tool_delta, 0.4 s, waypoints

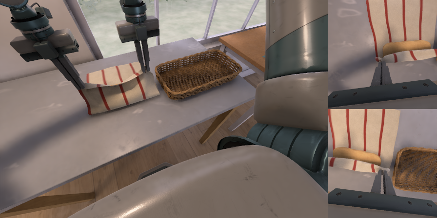R -77 310 414, 4 100 -8, 92 0 39, 8. L -311 309 313, 4 100 -8, 92 0 40, 2. Base. Camera 453, 0 83 56, 100 0 0

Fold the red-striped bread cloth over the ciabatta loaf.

R588500527500518500497 L591500529500518500498 B500500500
